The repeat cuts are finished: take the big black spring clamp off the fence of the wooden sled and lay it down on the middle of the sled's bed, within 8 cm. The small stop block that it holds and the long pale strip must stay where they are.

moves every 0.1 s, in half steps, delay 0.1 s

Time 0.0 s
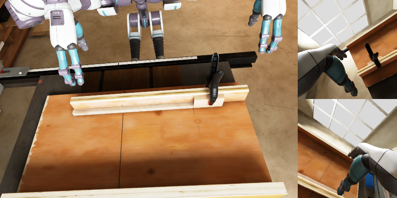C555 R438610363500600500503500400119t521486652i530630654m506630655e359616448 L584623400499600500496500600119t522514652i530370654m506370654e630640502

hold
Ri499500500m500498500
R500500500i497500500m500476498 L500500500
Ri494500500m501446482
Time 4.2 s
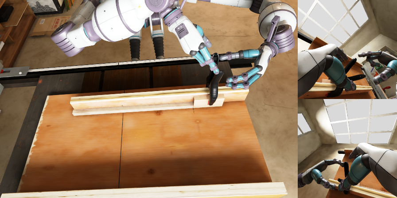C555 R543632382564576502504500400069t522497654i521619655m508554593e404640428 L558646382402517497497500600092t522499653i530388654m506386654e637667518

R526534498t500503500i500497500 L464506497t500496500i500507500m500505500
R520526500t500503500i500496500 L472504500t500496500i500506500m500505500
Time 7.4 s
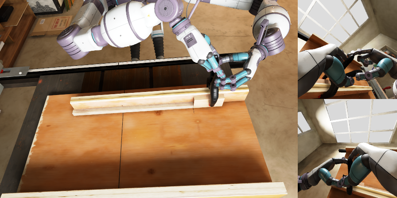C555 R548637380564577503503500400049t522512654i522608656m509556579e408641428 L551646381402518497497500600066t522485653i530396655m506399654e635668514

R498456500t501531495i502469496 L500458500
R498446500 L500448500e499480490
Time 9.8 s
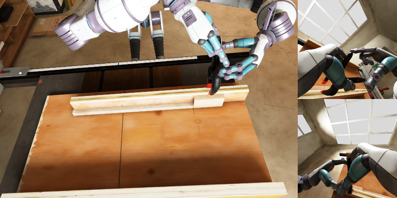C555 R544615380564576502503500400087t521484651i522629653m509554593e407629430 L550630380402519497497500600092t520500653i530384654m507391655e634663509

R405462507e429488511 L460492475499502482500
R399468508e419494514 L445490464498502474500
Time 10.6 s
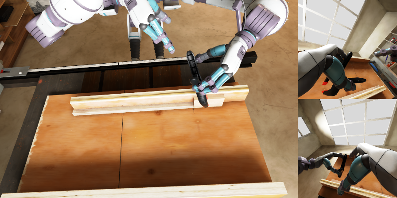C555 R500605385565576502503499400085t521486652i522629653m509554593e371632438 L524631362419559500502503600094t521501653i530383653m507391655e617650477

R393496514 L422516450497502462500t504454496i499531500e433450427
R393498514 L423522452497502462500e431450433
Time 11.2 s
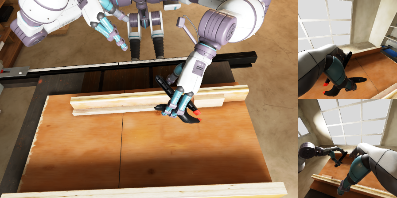C555 R465604389565576502503500400085t521486652i522629653m509554593e345639451 L500640346451587501507503600095t524501653i529382654m506390655e593636455

R394504520e430516555 L431550463497502462500t500454495m500519497
R394502522 L434556465495502460500
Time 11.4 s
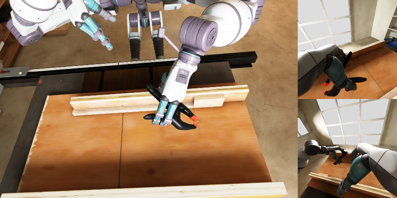C555 R453605391565576502503500400085t521486652i522629653m509554593e337641457 L493646342464593501509502600095t524501653i529382654m506390655e584632450

R396504524 L438560471495504460500
R400508527 L442570474497504462500
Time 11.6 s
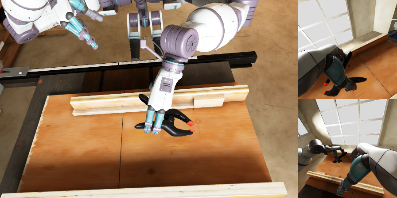C555 R441605394565576502503500400085t521486652i522629653m509554593e330644463 L487652338478598500510502599095t524501653i528382654m506390655e575630445

R410506529 L446576476497504462500
R426506530 L451582480497504462500t499454496i501534500e422494470
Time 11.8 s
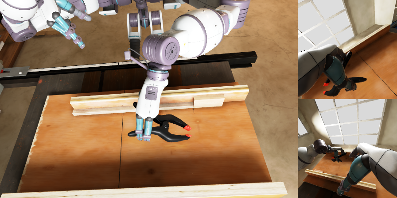C555 R431606397565576502503500400085t521486652i522629653m509554593e324646470 L481660335492600500512501599095t524501653i528382654m506390655e566630441

R450502530e467504542 L459586485497502464500
R474502526e478498530 L469586490496502470500
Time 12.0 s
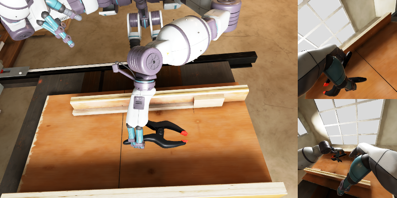C555 R423607400565576502503500400085t521486652i522629653m509554593e320647475 L477669333506600499513500599095t523501653i529382654m506390655e558630439

R491498515 L479584492497502482500
L488578495
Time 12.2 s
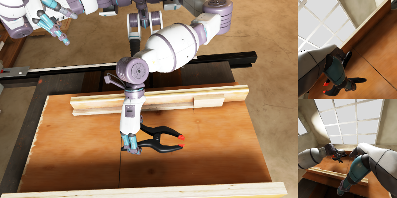C555 R421606403565576502503500400085t521486652i522629653m509554593e319647477 L474678332516599498514500599095t523501653i529382654m506390655e554632437

R504502498 L494570498
L496548498
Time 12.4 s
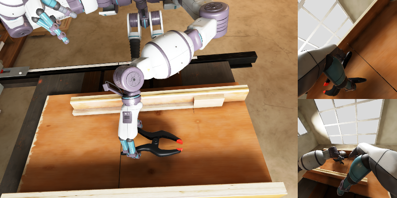C555 R421606403564576502503500400085t521486652i522629653m509554593e319647477 L473687331517598498514500599095t522501653i529382654m506390655e553637436

R500500500 L498528500
L500516502t499454496
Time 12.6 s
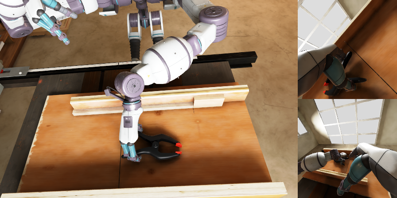C555 R421606403564576502503500400085t521486652i522629653m509554593e319647477 L472691331517598497514500599095t522502653i529382654m506390655e553639436

hold
hold
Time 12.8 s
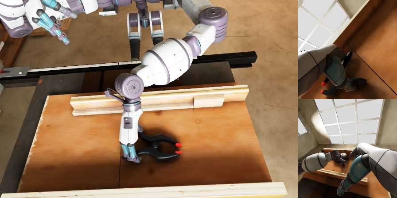C555 R421606403564576502504500400085t521486652i522629653m509554593e319647477 L472692331518598497514500599096t521502653i529382654m506389655e553639436

hold
hold
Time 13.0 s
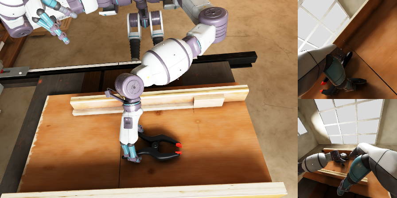C555 R421606403564576502504500400085t521486652i522629653m509554593e319647477 L472692331518598497514500599096t520502653i529382654m506389655e553639436

hold
hold
R500500500 Lt503454496i501534499
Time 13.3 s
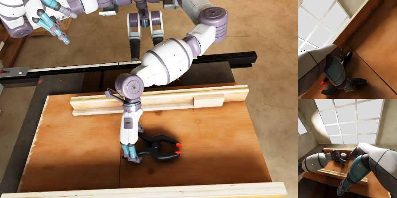C555 R421606403564576502504500400085t521486652i522629653m509554593e319647477 L473692331518598497514500599096t520502653i530382654m506389655e553639436

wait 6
L500502500t502469500i500522501m500513499
Lt500493501i500505501m500503500
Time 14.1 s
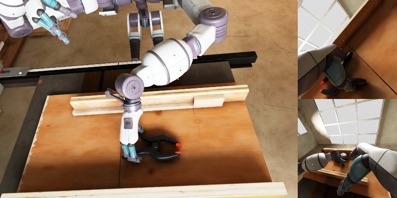C555 R421606403564576502504500400085t521486652i522629653m509554593e319647477 L472693331518598497514500599096t520502653i530382654m506389655e553639436

Lt500499500i500500501m500500501
Lt500496500i500506501m500503500
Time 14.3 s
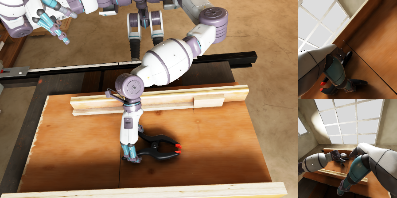C555 R421606403564576502504500400085t521486652i522629653m509554593e319647477 L473693331518598497514500599101t520504653i530378653m506388655e553639436

Lt500504500i500497500m500495500
Lt501505500i500496500m500492499
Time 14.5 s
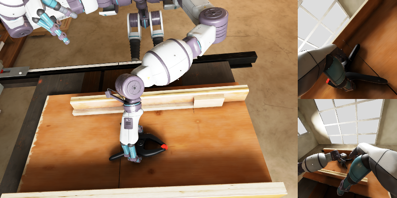C555 R421606403564576502504500400085t521486652i522629653m509554593e319647477 L472693331517598497514500599096t520501653i530382654m506389655e553639436

Lt501506500i500494500m500490499
L500500500t501507500i500494501m500489500
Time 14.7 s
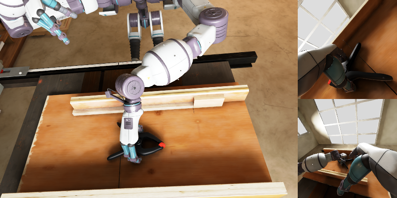C555 R421606403564576502504500400085t521486652i522629653m509554593e319647477 L472693331517598497514500599103t520504653i530378654m506384655e553639436

Lt501509499i500492499m500488500
Li500495499m500491500
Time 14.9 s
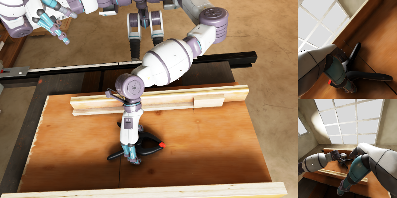C555 R421606403564576502504500400085t521486652i522629653m509554593e319647477 L472693331517598497514500599114t521510653i530374654m506377655e553639436

hold
hold
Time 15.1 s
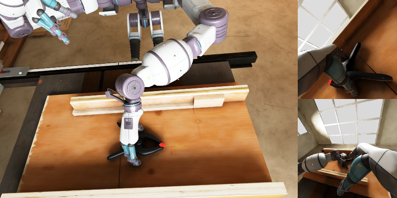C555 R421606403564576502504500400085t521486652i522629653m509554593e319647477 L472693331517598497514500599119t521514652i530370653m506371655e553639436

hold
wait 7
L500488500
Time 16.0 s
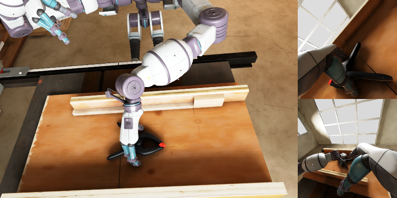C555 R421606403564576502504500400085t521486652i522629653m509554593e319647477 L472693331517598497514500599119t521514652i530370653m506370655e553639436

L500472500e498482502
L500448504e498468504
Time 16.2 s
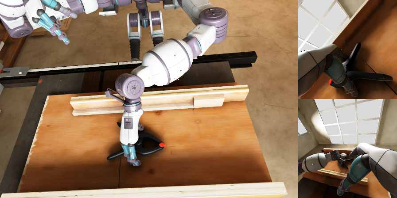C555 R421606403564576502504500400085t521486652i522629653m509554593e319647477 L472691331517598497514500599119t521514652i530370653m506370655e553638436

L499430508e498462506
L499416514e499456508
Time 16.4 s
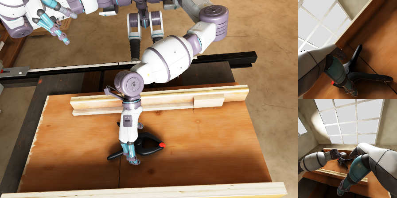C555 R421606403564576502504500400085t521486652i522629653m509554593e319647477 L472685331517598497514500599119t521514652i530370653m506370655e553633437

L500412522
L500410532
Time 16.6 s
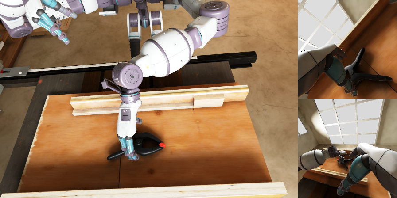C555 R421606403564576502504500400085t521486652i522629653m509554593e319647477 L472675333517598497514501599119t521514652i530370653m506370654e554629438

L499416542
L496426548e517454519
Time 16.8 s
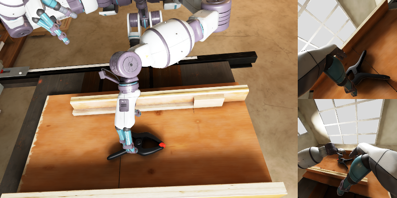C555 R421606403564576502504500400085t521486652i522629653m509554593e319647477 L472666337517598497514501599119t521514652i530370653m506370654e555625439

L498440550
L499456542
